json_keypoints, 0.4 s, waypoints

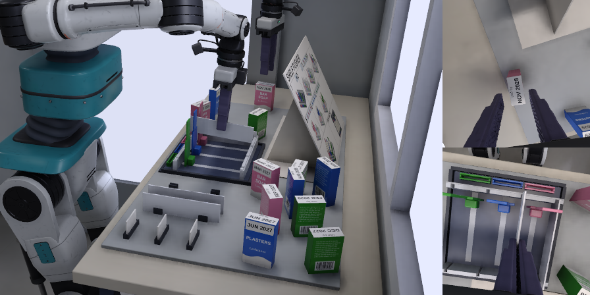R 411 63 94, -6 0 -100, 7 100 0, 2. L 495 436 147, 0 0 -100, -26 -97 0, 42. Base. Camera 584 -1228 632, -12 90 -42, 99 15 5
{"right": {"points": [418.1, 62.3, 213.7, 409.8, 51.8, 93.9, 411.2, 73.4, 93.9]}, "left": {"points": [494.6, 435.7, 267.0, 487.0, 405.7, 147.0, 503.2, 465.5, 147.0]}, "base": [0.0, 0.0, 0.000]}

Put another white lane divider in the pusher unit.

{"right": {"points": [420.1, 62.0, 197.5, 411.9, 52.4, 77.7, 413.2, 72.3, 77.7]}, "left": {"points": [494.7, 435.6, 266.9, 487.1, 405.6, 146.8, 503.4, 465.4, 146.9]}, "base": [-0.1, 0.0, 0.000]}
